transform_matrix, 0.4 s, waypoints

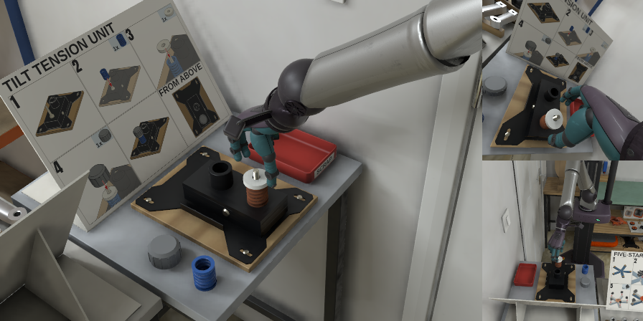R 605 -144 133, 0 0 -100, 97 -25 0, 71, tips 15 3 125, 24 88 125, 6 89 125, -10 40 66, -21 39 60. Camera 52 450 819, 54 -55 -64, -74 -67 -6
matrix: 0.254 0.967 0.003 0.605 0.967 -0.254 -0.004 -0.144 -0.003 0.003 -1.000 0.133; gripper: 0.071; thumb: 0.015 0.003 0.125; index: 0.024 0.088 0.125; middle: 0.006 0.089 0.125; ring: -0.010 0.040 0.066; little: -0.021 0.039 0.060

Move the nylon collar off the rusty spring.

matrix: 0.250 0.968 0.008 0.606 0.968 -0.250 -0.002 -0.146 0.000 0.009 -1.000 0.107; gripper: 0.038; thumb: 0.015 0.018 0.125; index: 0.024 0.069 0.125; middle: 0.006 0.069 0.125
